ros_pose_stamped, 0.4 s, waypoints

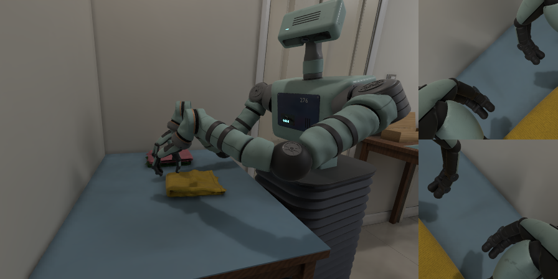R 536 -217 90, -12 8 -99, 99 -9 -13, 41, tips 13 13 104, 18 66 105, 3 66 105. L 555 -100 91, -15 -16 -97, -94 34 9, 41, tips 13 -12 104, 18 -66 105, 4 -66 105. Base. Camera 714 542 371, -41 -88 -25, -91 42 4
right_pose: {position: {x: 0.5358, y: -0.2167, z: 0.0898}, orientation: {x: -0.737, y: -0.672, z: 0.019, w: 0.070}}
right_gripper: {position: 0.0407}
right_thumb: {thumb_x: 0.0129, thumb_y: 0.0128, thumb_z: 0.1042}
right_index: {index_x: 0.0176, index_y: 0.0657, index_z: 0.1052}
right_middle: {middle_x: 0.0034, middle_y: 0.0665, middle_z: 0.1051}
left_pose: {position: {x: 0.5549, y: -0.1002, z: 0.0911}, orientation: {x: 0.573, y: -0.812, z: 0.024, w: 0.110}}
left_gripper: {position: 0.0413}
left_thumb: {thumb_x: 0.0126, thumb_y: -0.0125, thumb_z: 0.1045}
left_index: {index_x: 0.0181, index_y: -0.0665, index_z: 0.1053}
left_middle: {middle_x: 0.0037, middle_y: -0.0663, middle_z: 0.1050}
base: {forward: 0.0000, left: 0.0000, turn_left: 0.000}

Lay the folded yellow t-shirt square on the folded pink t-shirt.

right_pose: {position: {x: 0.5367, y: -0.2141, z: 0.0899}, orientation: {x: -0.737, y: -0.672, z: 0.019, w: 0.070}}
right_gripper: {position: 0.0411}
right_thumb: {thumb_x: 0.0126, thumb_y: 0.0126, thumb_z: 0.1043}
right_index: {index_x: 0.0175, index_y: 0.0659, index_z: 0.1052}
right_middle: {middle_x: 0.0034, middle_y: 0.0657, middle_z: 0.1048}
left_pose: {position: {x: 0.5553, y: -0.0960, z: 0.0917}, orientation: {x: 0.575, y: -0.810, z: 0.024, w: 0.110}}
left_thumb: {thumb_x: 0.0126, thumb_y: -0.0121, thumb_z: 0.1045}
left_index: {index_x: 0.0180, index_y: -0.0665, index_z: 0.1053}
left_middle: {middle_x: 0.0038, middle_y: -0.0663, middle_z: 0.1050}
base: {forward: 0.0000, left: -0.0002, turn_left: -0.001}
